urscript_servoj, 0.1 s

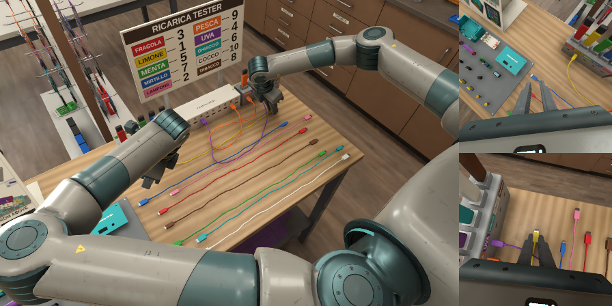R joints 82 20 -104 74 -107 90 -36, 698 -216 16, 2 -39 -92, -100 -6 0, 15. L joints 95 53 -105 120 -114 88 -65, 589 349 140, 27 28 -92, 72 -69 0, 23. Torso joints 792. Base. Camera 90 423 876, 49 -35 -80, -57 -82 1
servoj([1.4361, 0.3577, -1.8202, 1.2936, -1.8626, 1.5677, -0.6284]) # right
rq_move(226) # right
servoj([1.6601, 0.9325, -1.8244, 2.0873, -1.9872, 1.5444, -1.1409]) # left
rq_move(209) # left
set_torso([0.792])
set_base([0.000, 0.000, 0.0000])

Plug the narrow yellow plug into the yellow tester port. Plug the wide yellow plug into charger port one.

servoj([1.4916, 0.3590, -1.8094, 1.3614, -1.8482, 1.6028, -0.6692]) # right
rq_move(255) # right
servoj([1.6611, 0.9341, -1.8241, 2.0907, -1.9874, 1.5455, -1.1395]) # left
set_base([0.000, 0.000, -0.0001])
